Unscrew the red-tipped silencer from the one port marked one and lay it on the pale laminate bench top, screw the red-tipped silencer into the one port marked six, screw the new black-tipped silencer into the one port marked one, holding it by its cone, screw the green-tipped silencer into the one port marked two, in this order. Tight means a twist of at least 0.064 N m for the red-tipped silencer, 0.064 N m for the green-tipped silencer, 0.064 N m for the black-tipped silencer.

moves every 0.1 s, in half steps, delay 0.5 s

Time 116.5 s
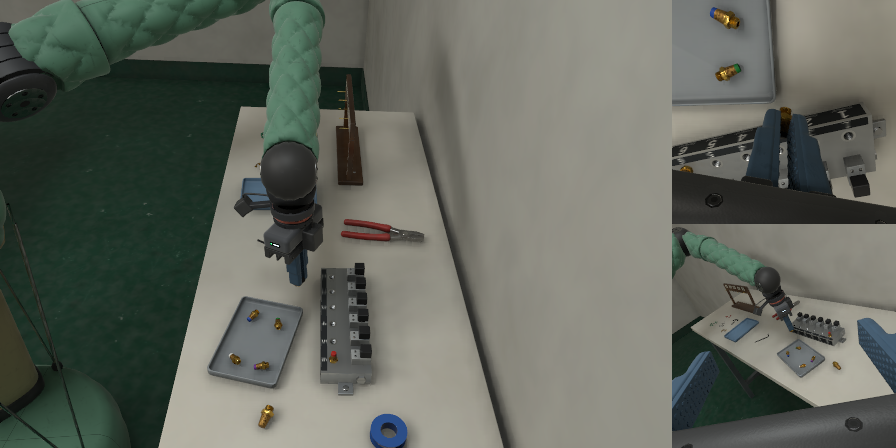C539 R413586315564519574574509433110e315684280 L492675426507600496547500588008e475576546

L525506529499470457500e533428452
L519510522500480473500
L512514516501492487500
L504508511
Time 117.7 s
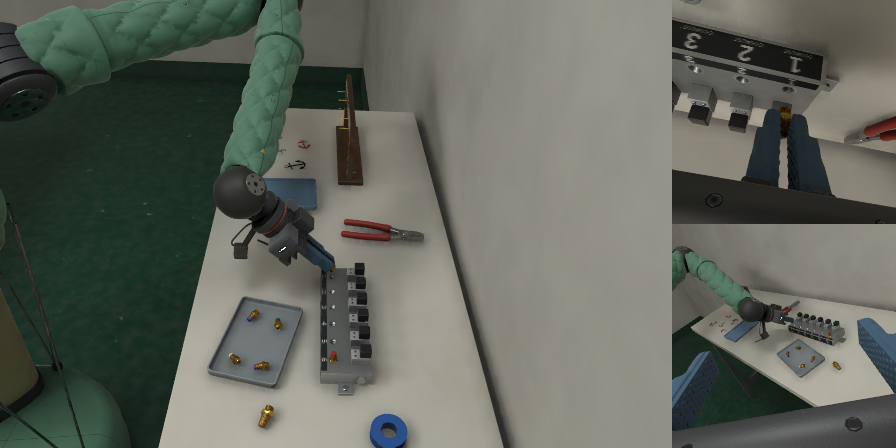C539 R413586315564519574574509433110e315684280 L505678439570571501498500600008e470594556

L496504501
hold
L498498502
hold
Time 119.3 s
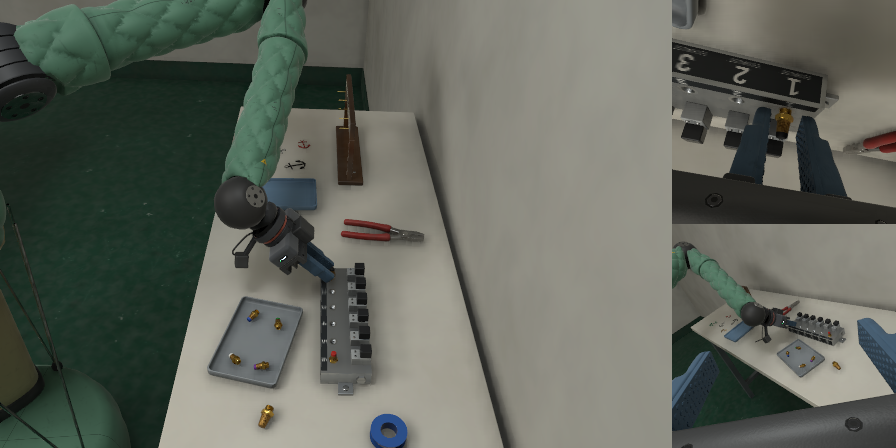C539 R413586315564519574574509433110e315684280 L506682439570571502497500600022e473590552

hold
hold
L498494502
hold
L497496503
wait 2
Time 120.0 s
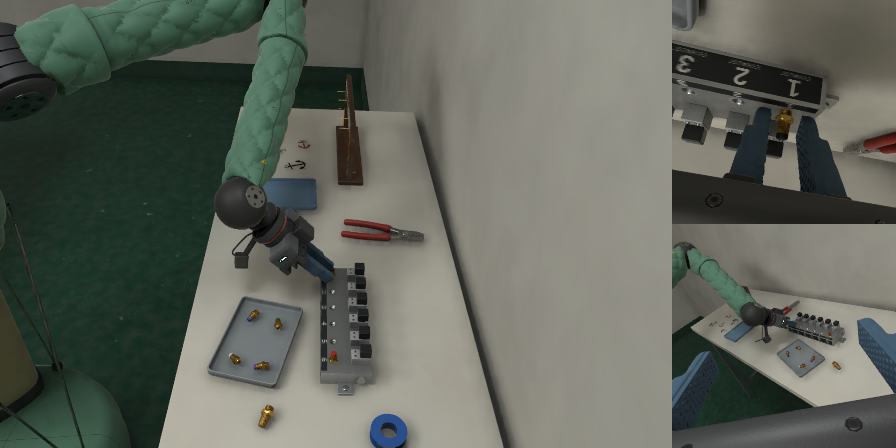C539 R413586315564519574574509433110e315684280 L506682439570571502497500600022e473590552

L498496502498500511500
L498496502499500523500
L500496502499500535500
L500496502500500547500
L500496502500500555500
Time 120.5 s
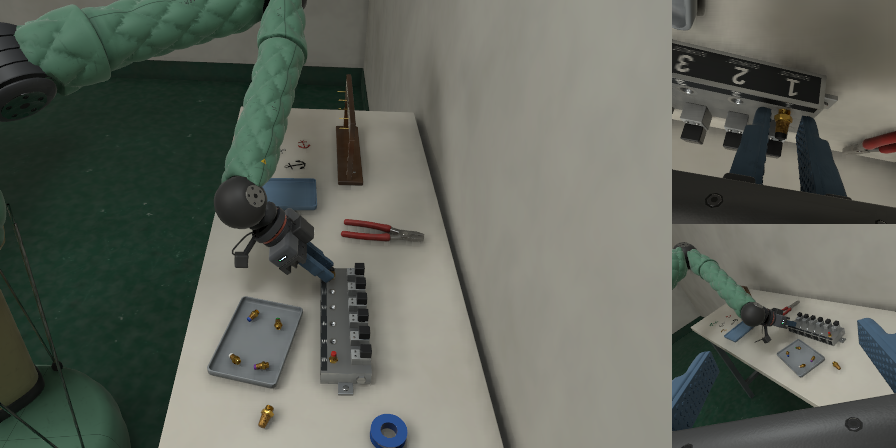C539 R413586315564519574574509433110e315684280 L506682439570571502497500600022e473591553

L500494502498500556500
L500494500498500556500
L498496502498500549500
L498494500498500537500
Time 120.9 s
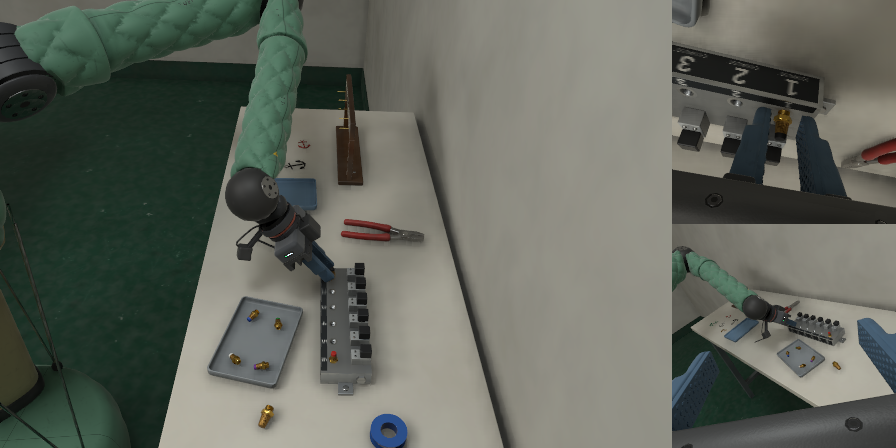C539 R413586315564519574574509433110e315684280 L506683439558581502497500600022e470594557

L496496501499500525500
L497494503501500512500
hold
hold
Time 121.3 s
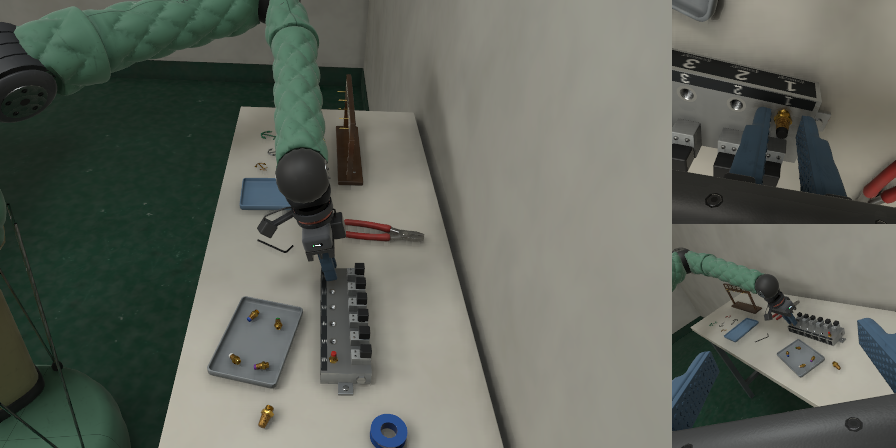C539 R413586315564519574574509433110e315684280 L506683439520598501498500600022e469593558

hold
L498498500500500500478
hold
hold
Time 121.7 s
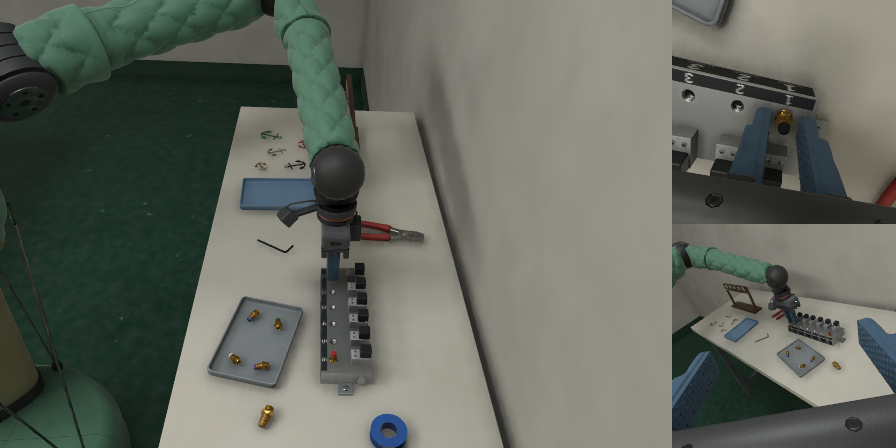C539 R413586315564519574574509433110e315684280 L506682439500600500498500600022e471589555

L497496503
L497496503500502500500
L497496503500514500500
L497496503500530500500
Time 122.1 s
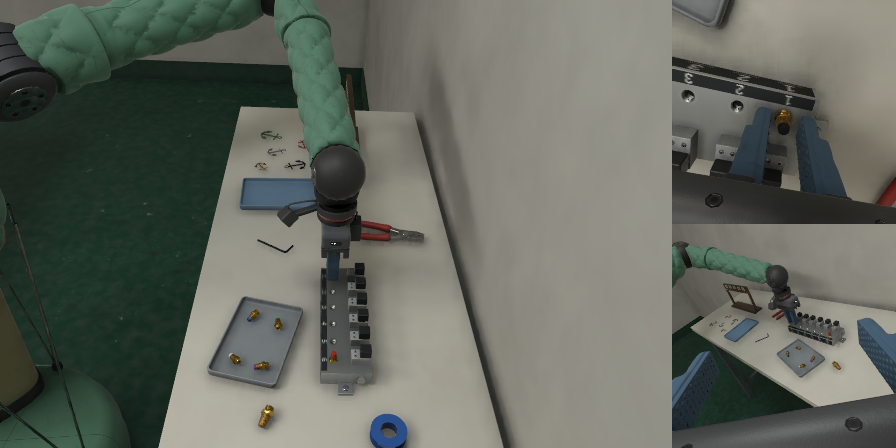C539 R413586315564519574574509433110e315684280 L506682439500600500498500600012e471589555

L497496503500552500500
L497496503500572500500e508486488
L497496503500588500500
L497496503500600500500
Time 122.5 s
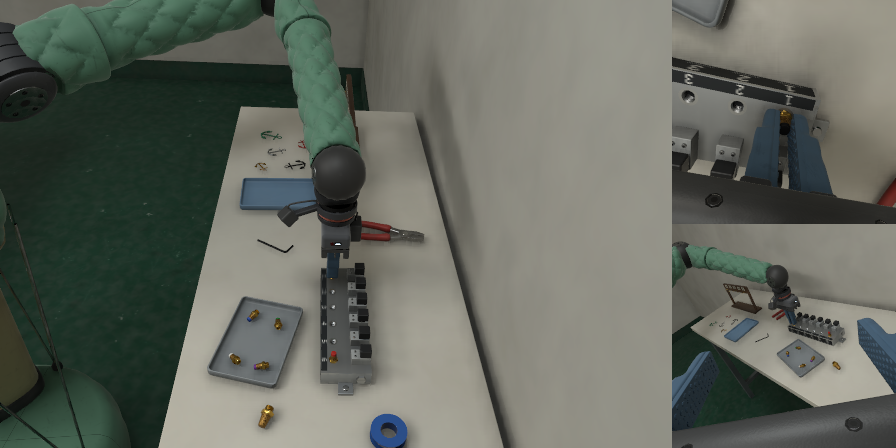C539 R413586315564519574574509433110e315684280 L507682439500600500500500600009e471589555

L497496503502608500500e511484483
L497496503502608500500
L497496503500606500500
L497496503500608500500
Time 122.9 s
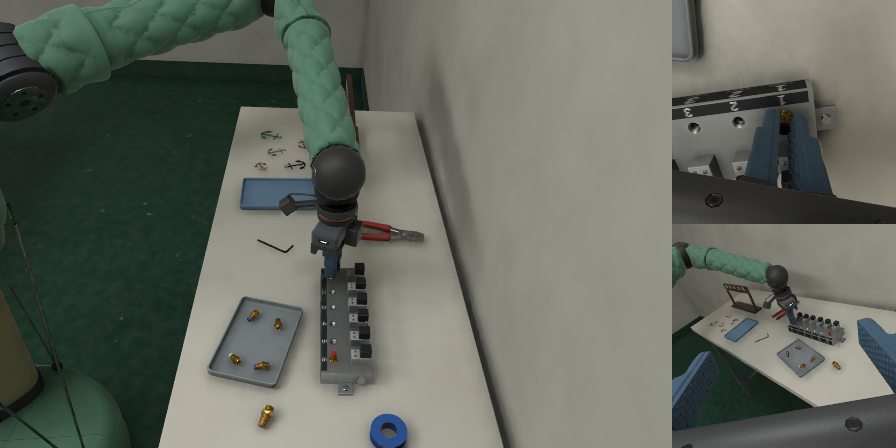C539 R413586315564519574574509433110e315684280 L506682439500600499542501591009e471589555

L497496503500608500500
L497496503500606500500
L497496503500606500500e508490488
L497498503500608500500
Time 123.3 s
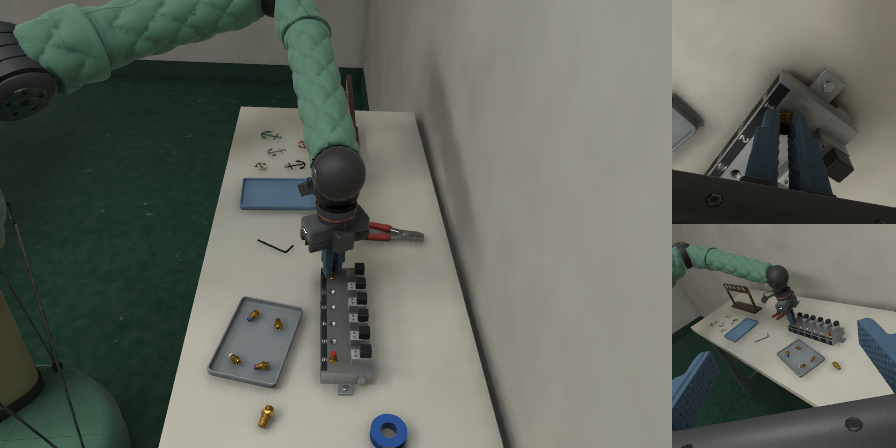C539 R413586315564519574574509433110e314684280 L506682439500600500595500533009e471589555

L498498502500608500500
L498498502500606498500
L498498502500604498500
L498498502500608500500
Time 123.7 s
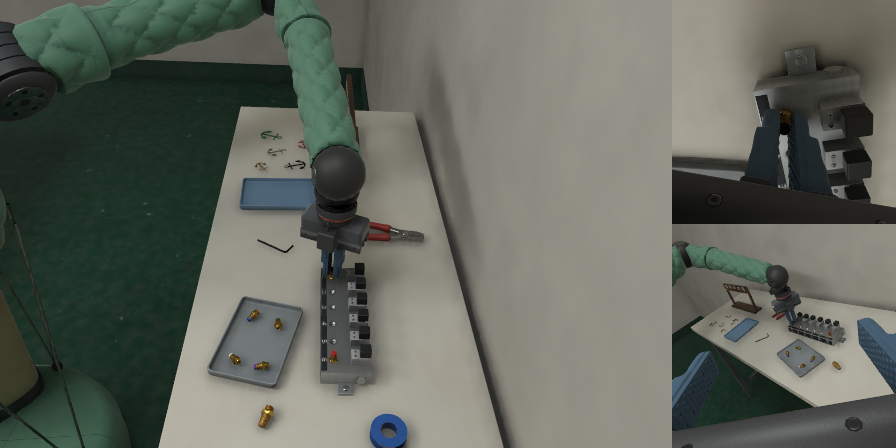C539 R413586315564519574574509433110e314684280 L506682439500600500589500454009e471589555

L498498502500608500500e508488488
L498498502500606500500
L498498502500604500500
L498498502500606498500
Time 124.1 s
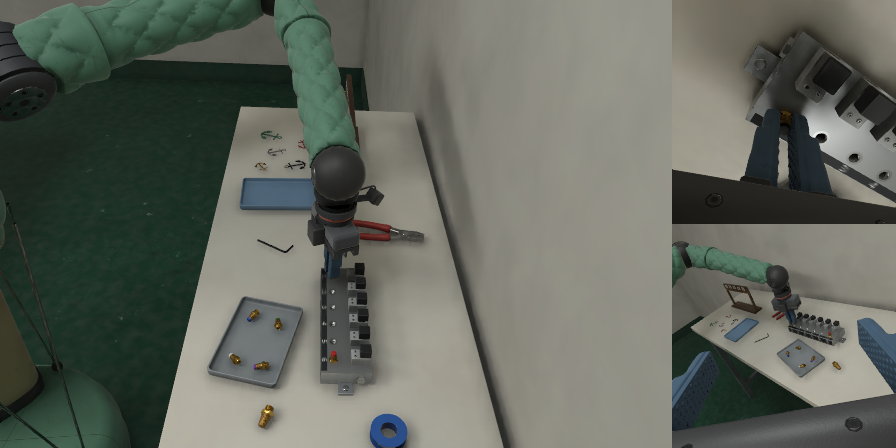C539 R413586315564519574574509433110e314684280 L506683439500600500537500407009e471589555

L498498502500596498500
L498498502500558500500
L498498502500518500500
hold
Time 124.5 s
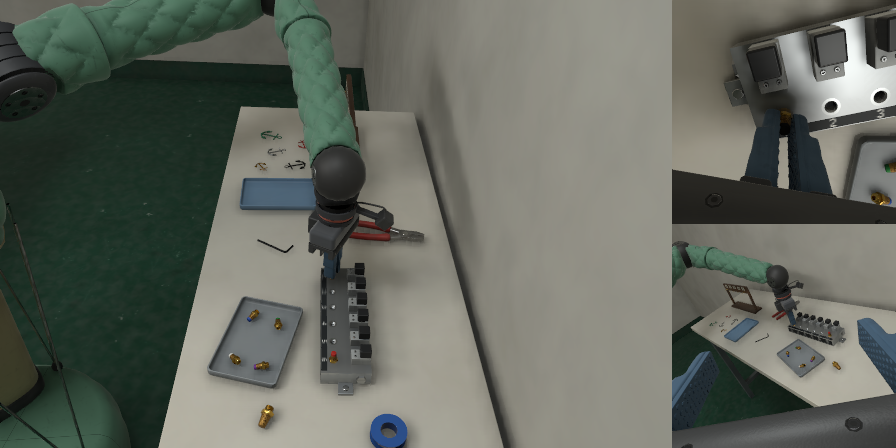C539 R413586315564519574574509433110e315684280 L506683439499600500448500414008e471589554

hold
L498498502500498500510
L498496502500496500507
L498496502500484500500e508492488
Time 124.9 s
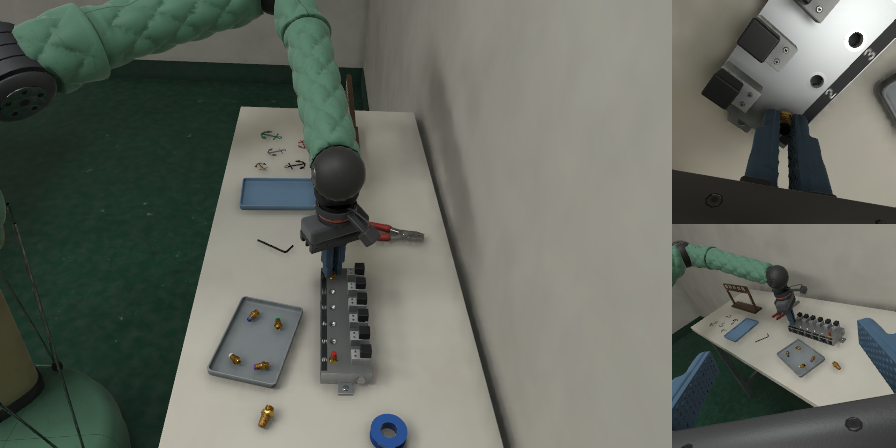C539 R413586315564519574574509433110e315684280 L506683439500600500412500453008e471588554

L496496501500468500500
L496496501500448500500
L496494501500428498500
L496494501500408498500
L497496503500396500500e509484484
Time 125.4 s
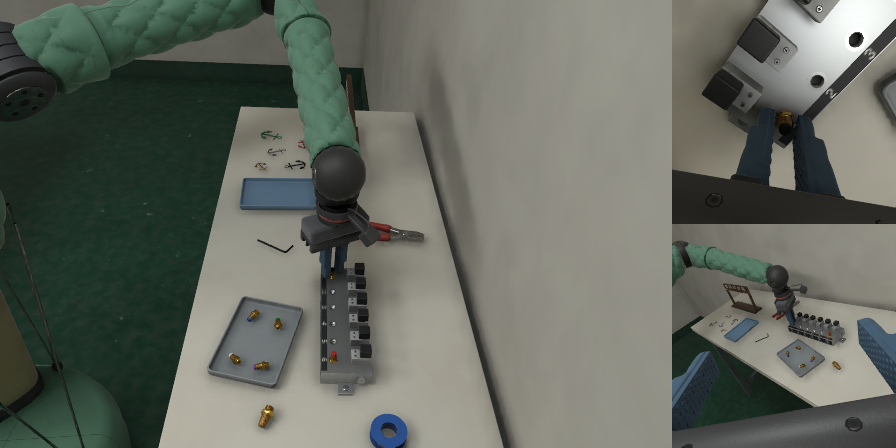C539 R413586315564519574574509433110e315684280 L507683439500600500412500453015e471588554

L498496502500394500500
L498496502500392500500e509484484
L496496501500392500500
L496496501500390500500e510486481
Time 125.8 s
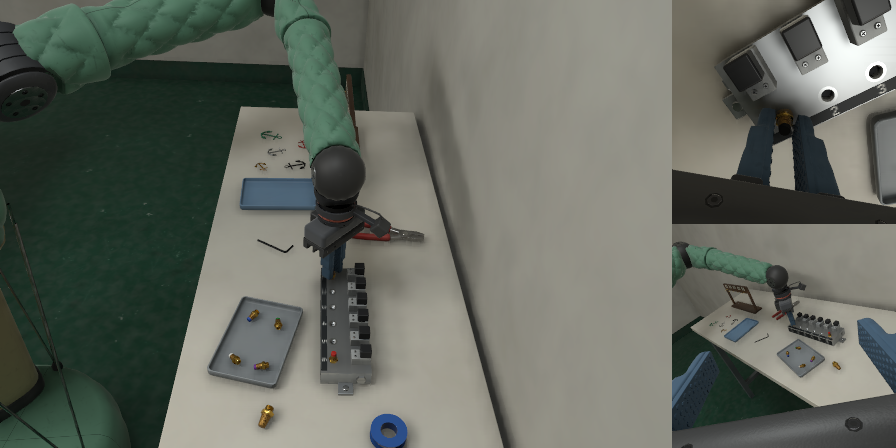C539 R413586315564519574574509433110e314684280 L506683439500600500435500424015e471589555

L496496501500392500500
L497496503500390500500
L498496502500390500500
L498496500500392502500e509484486
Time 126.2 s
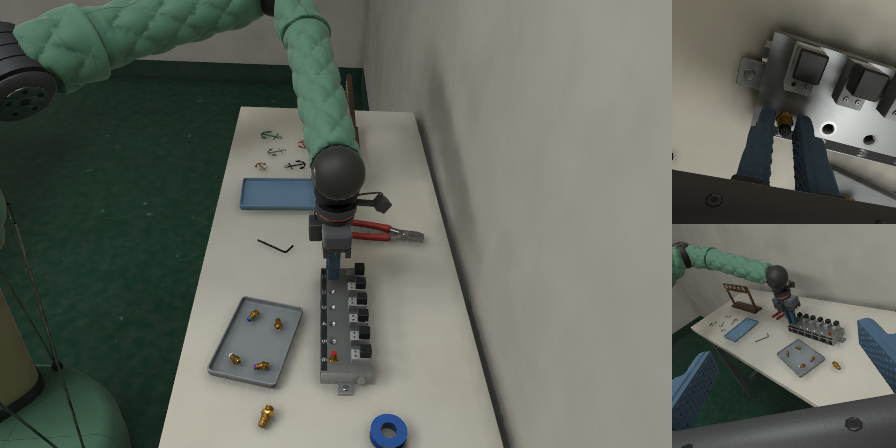C539 R413586315564519574574509433110e314684280 L506683439500600500519500402015e471589555

L496496501500392502500
L497496503502392500500
L498496502502392500500
L498496500500392500500e508486488
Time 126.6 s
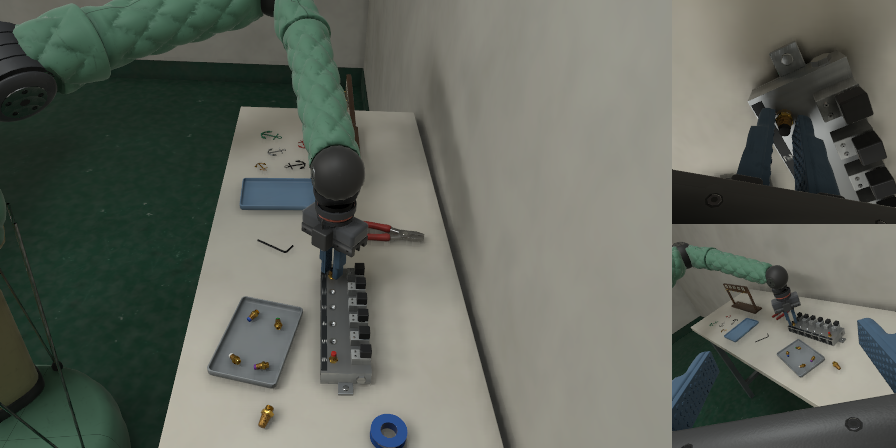C539 R413586315564519574574509433110e314684280 L506683439500600500585500448015e471589555

L496496501500390500500
L497496503500392500500
L498494502500392500500
L497496503500392500500e506488490
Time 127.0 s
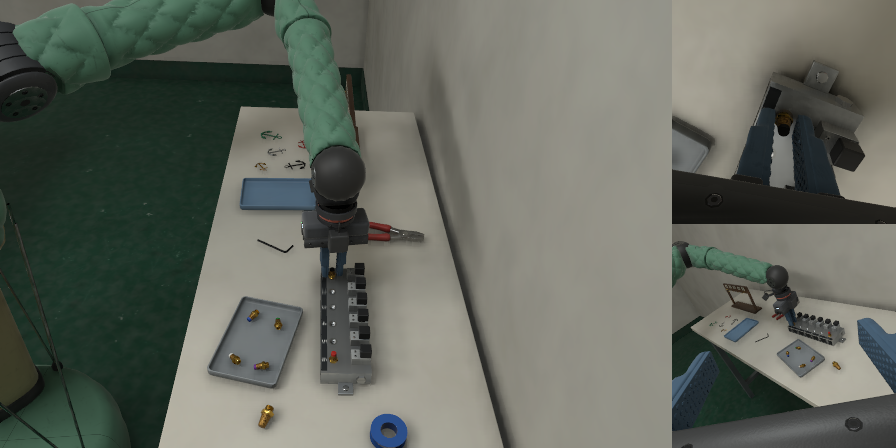C539 R413586315564519574574509433110e314684280 L506683439500600500596500527015e471589555

L496496501500394500500
L496496501500390500500e509484484
L498496500502392500500
L498496502502392500500e509488486
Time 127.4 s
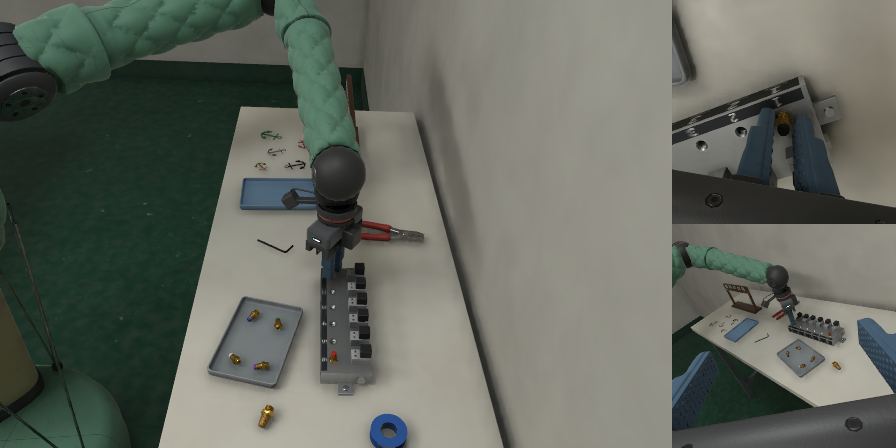C539 R413586315564519574574509433110e315684280 L506683439500600500545500589015e471589555

L498494502500392498500
L497496503500390498500
L496496501500394500500
L496496501500430500500
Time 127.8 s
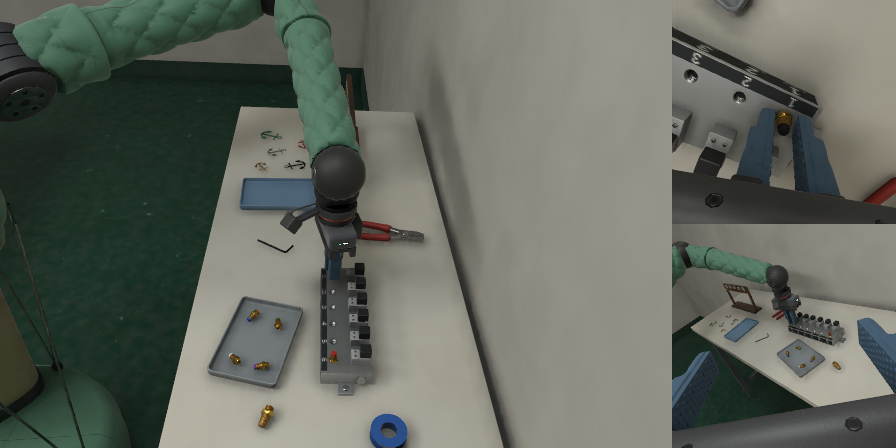C539 R413586315564519574574509433110e315684280 L506683439499600500465500594015e471589555

L496496501500472500500
hold
L498496502
L498496502500502500484
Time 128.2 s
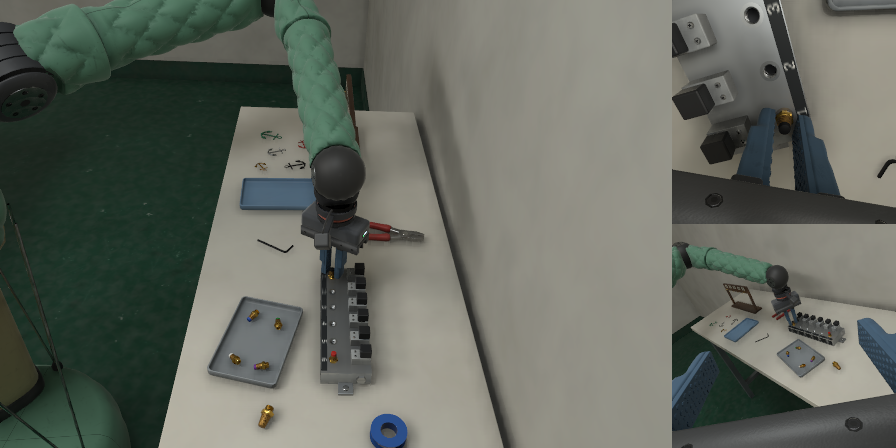C539 R413586315564519574574509433110e315684280 L506683439500600500408500538015e471589555

hold
hold
L498494502500512498500
L498494502500526498500
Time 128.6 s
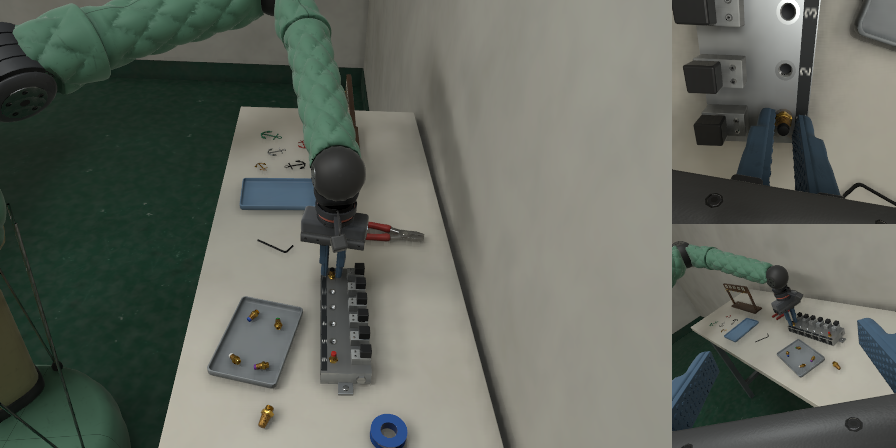C539 R413586315564519574574509433110e315684280 L506683439500600500401500517015e471589554

L498494502500546500500
L498494502500568500500e509484484
L498494502500586500500
L498496502500598498500
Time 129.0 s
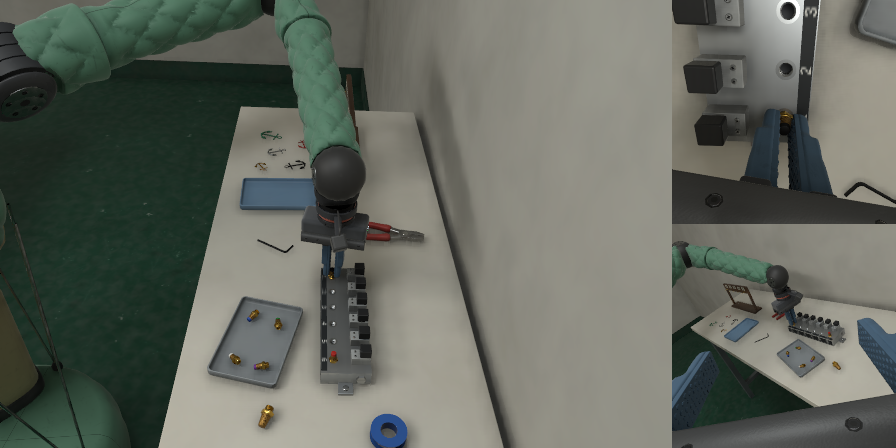C539 R413586315564519574574509433110e315684280 L506683439500600500402500519009e471589554

L497496503500606498500e509486484
L497496503500608500500
L497496503500606500500e509484484
L497496503502606500500
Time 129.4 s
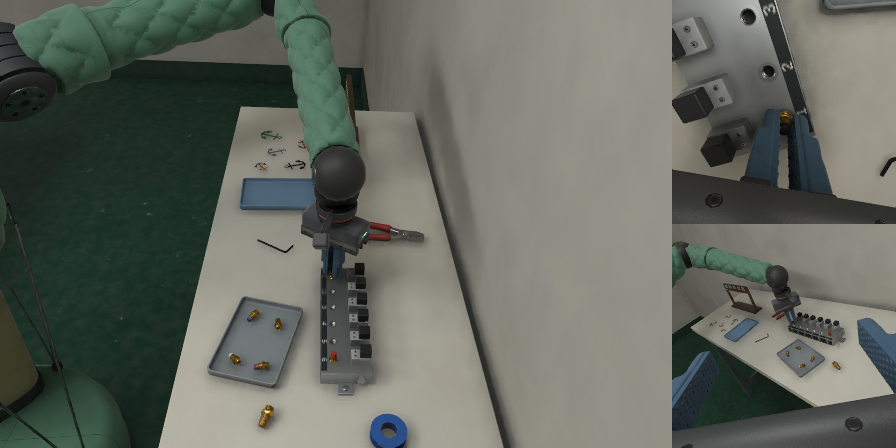C539 R413586315564519574574509433110e315684280 L506683439500600500417500556008e471589555

L497496503502606500500e511486483
L497496503500604500500
L497496503500604500500
L497496503500604500500
